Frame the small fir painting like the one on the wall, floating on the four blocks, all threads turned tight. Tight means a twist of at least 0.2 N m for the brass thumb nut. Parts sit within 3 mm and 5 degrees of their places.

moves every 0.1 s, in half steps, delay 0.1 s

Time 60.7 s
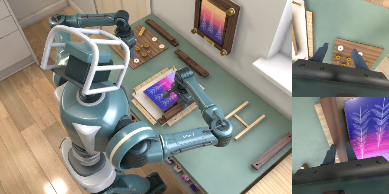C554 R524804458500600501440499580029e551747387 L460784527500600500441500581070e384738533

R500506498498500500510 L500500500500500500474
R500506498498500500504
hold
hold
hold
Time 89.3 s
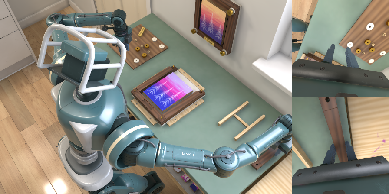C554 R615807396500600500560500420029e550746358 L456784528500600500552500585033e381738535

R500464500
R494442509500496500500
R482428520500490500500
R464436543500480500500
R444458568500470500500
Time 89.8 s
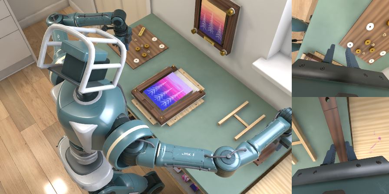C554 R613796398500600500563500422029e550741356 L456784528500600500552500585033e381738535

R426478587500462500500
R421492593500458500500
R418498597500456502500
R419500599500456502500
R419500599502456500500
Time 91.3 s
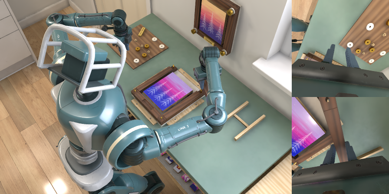C554 R550790475500600500595500531029e544741400 L456784528500600500552500585033e381738535

R424500590502460500500
R441508572502468500500
R464522543500480500500
R487526517500492500500
hold
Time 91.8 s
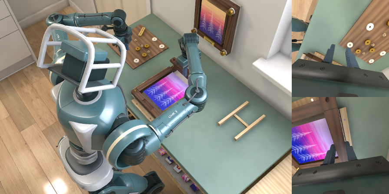C554 R533792496500600499580501559029e531741421 L456785529500600500552500585033e381738535

R500502500
hold
hold
R500506498
R502514499
R502516499
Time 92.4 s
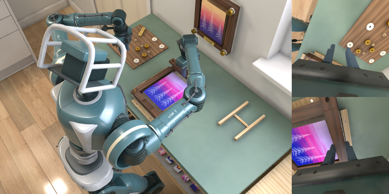C554 R532795497499600500580501560029e530742421 L456785528500600500552500585033e381738535

R502514499
R500510500
R500510500
hold
hold
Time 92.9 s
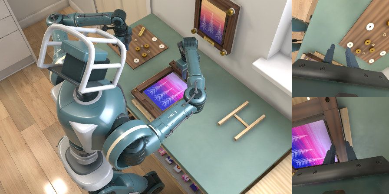C554 R533798496499600500580501560029e530744421 L456785528500600500552500585033e381738535

hold
R502506500
R503512503
R501512502
R500508500
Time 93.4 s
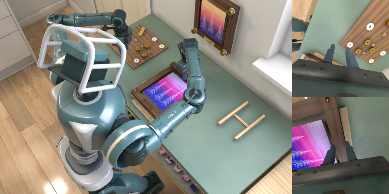C554 R533800497499600500580501560029e530744421 L456784528500600500552500585033e381738535

hold
R500504500502500500500
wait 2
R500502500
R498502500
hold
R497502497
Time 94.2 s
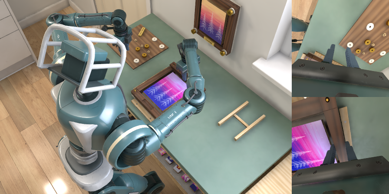C554 R533801497500600500580500560029e530745421 L456785528500600500552500585033e381738535

hold
hold
R500500500
R501502502
hold
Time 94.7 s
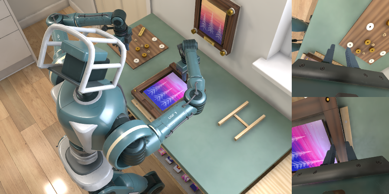C554 R533801496500600500580500560029e530745421 L456784528500600500552500585033e381738535

R500502500
hold
hold
R502504500
R502510500
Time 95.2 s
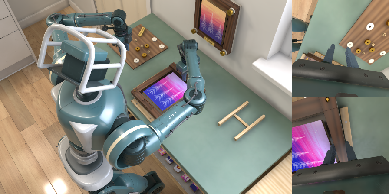C554 R533802497500600500580500560029e530745421 L456784528500600500552500585033e381738535

R501514502
R500512502
R500506500
hold
hold
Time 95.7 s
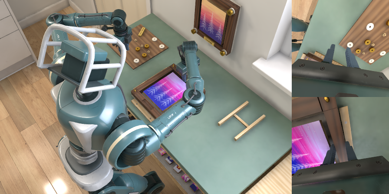C554 R533804497500600500580500560029e530746422 L456784528500600500552500585033e381738535

R502504500502500500510 L500500500500500500507
R502504500502500500504
R500502500
hold
R500488500 L508502508500494500500
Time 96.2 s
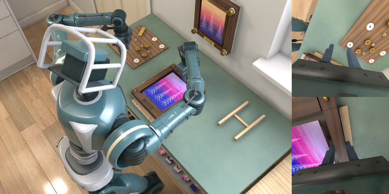C554 R533805497500600500580500560033e530747421 L456785528500600500552500585040e381738535

R500468498 L521506522500480500500
R503454488 L542512539500464500500
R505452470 L565518560500446500500
R513460441 L580524576500432500500
R519474410 L588526584500424500500
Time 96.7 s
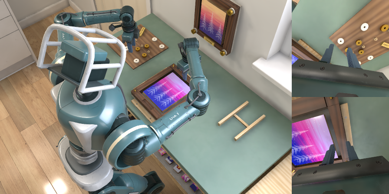C554 R534795492500600501580499560033e533743418 L467788539500600500521500598040e389739537

R522484388 L588526584500422500500
R524490380 L581524578500428500500e590502502
R525490378e543492387 L568518565502442500500
R525488378e531492384 L548510545502458499500
R523488378e521492386 L526506527502476499500
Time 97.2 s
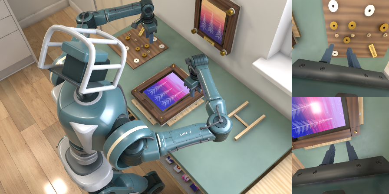C554 R540791461500600501580499560033e548741389 L489794559499600499459500591040e414741538

R523492376e511498377 L509504513
R525490376e499500380
R525488376e490494378 L500498500500500498500e500506500
R523492378e479492379 L500502500e500510500
R524490382498500500500
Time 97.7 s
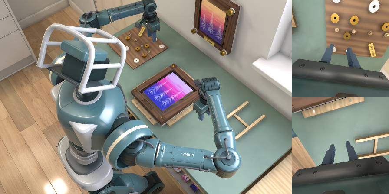C554 R547788427500600501580499560033e550740355 L491795561500600500453500588040e418742538

R524488382
R523488384
R520492404
R513494431
R508498461
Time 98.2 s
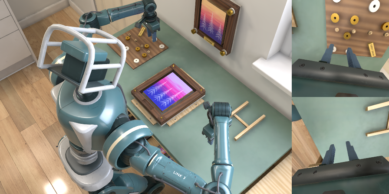C554 R552785398500600501580499560033e538738326 L491795561500600500453500588040e418742538

R503500486
hold
R500500500
hold
B500503496
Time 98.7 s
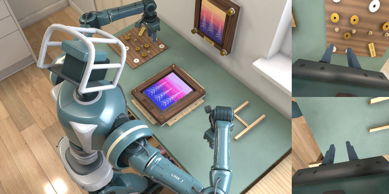C554 R553785395500600501580500560033e535738322 L491795561500600500453500588040e418742538

B501509485
B502517472
B503522464
B503521465
B502516474
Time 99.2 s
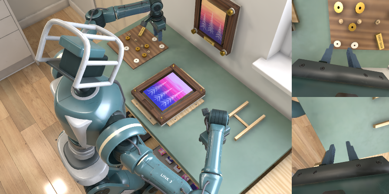C554 R548785391500600500585500552033e526738320 L500795562500600500461500592040e425742544

L500500498 B501507489
hold
hold
hold
hold
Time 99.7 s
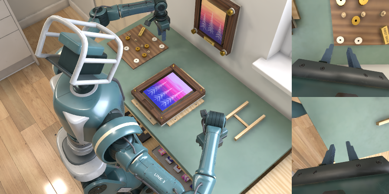C554 R546785390500600500587500550033e520738319 L504795562500600500463500593040e429742548

hold
hold
L500514500
L498530500
L499542498
L499544498500502500500
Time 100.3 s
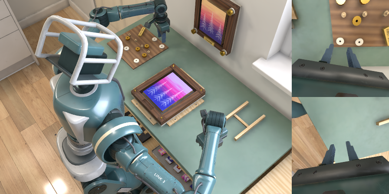C554 R546785390500600500587500550033e520738319 L504799562500600500464500593040e429743548

L499544498
L499544498
L499538498
L500526500
L500514500
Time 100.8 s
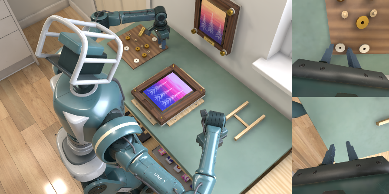C554 R546785390500600500587500550033e520738319 L503810561500600500465500594040e429748547

L500504500
hold
hold
L500500500500500500480
hold
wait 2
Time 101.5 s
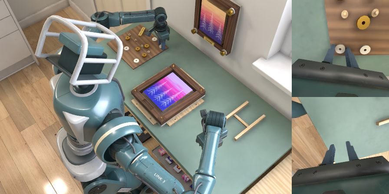C554 R546785390500600500587500550033e520738319 L503811561500600500465500594028e429749547

hold
L500500500500500500491
L500488500
L500470500
L503452497500502500500
L505446487
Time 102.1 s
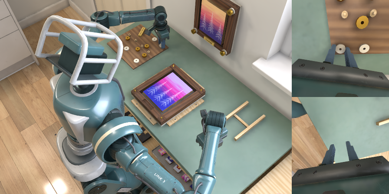C554 R546785390500600500587500550033e520738319 L503808561500600500465500594027e429748547

L515450467500506500500e510476501
L529464443500512500500
L543478420500518500500
L551492404500520502500
L553498396500522502500
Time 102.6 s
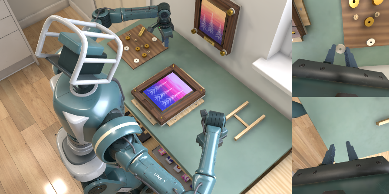C554 R546785390500600500587500550033e520738319 L511797547500600500475500597027e436744545

L554502392500522500500e558502474
L554502392498522500500e562500468
L556500393498522500500e568498461
L556500393500522500500
L557500391500522498500
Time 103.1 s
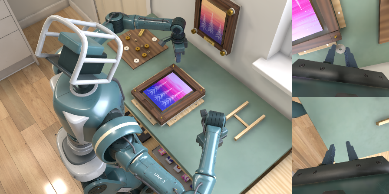C554 R546785390500600500587500550033e520738319 L524797520500600500494500600027e450744538

L556500394500522498500
L556500394498522500500
L553500396498522500500
L553502398500520500500e559490422
L544500416500516498500
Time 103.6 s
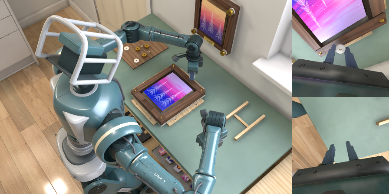C554 R546785390500600500587500550033e520738319 L541797487500600500517500599027e473744515

L532498440500512498500
L517500465500508500500
hold
L502500499
hold
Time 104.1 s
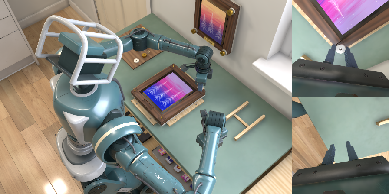C554 R546785390500600500587500550033e520738319 L546797475500600500525500597027e478743507

L500500500
L502506500
L508518502
L510524501
L504522499
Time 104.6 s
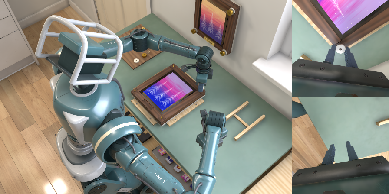C554 R546785390500600500587500550033e520738319 L547799475500600500525500597027e478744506

L500518500
L500516500
L502512500
L500506500
hold
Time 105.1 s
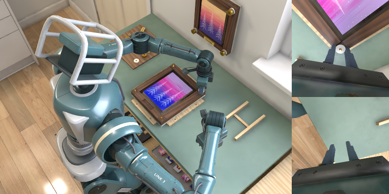C554 R546785390500600500587500550033e520738319 L548803475500600500525500597027e478746505

hold
L500504500500500500512
hold
hold
hold
